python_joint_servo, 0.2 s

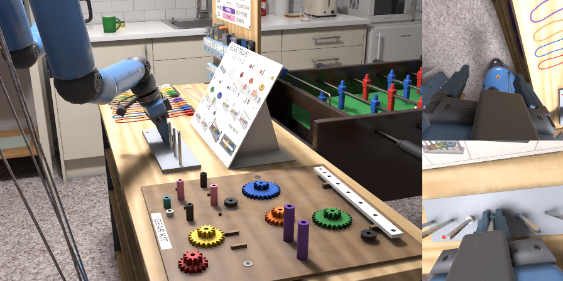R joints -41 10 80 -17 -78 57, 465 40 33, 33 -8 -94, -24 -97 0, 15. L joints 50 12 101 0 -113 -13, 349 538 154, 0 0 -100, 60 -80 0, 94. Torso joints 768. Base. Camera -214 -1207 524, 52 78 -34, 83 -56 -3
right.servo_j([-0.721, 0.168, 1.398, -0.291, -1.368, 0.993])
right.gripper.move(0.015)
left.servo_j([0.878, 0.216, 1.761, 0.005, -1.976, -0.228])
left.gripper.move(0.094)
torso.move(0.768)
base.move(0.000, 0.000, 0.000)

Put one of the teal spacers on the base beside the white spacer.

right.servo_j([-0.720, 0.168, 1.395, -0.292, -1.366, 1.002])
right.gripper.move(0.030)
left.servo_j([0.876, 0.216, 1.761, 0.005, -1.976, -0.227])
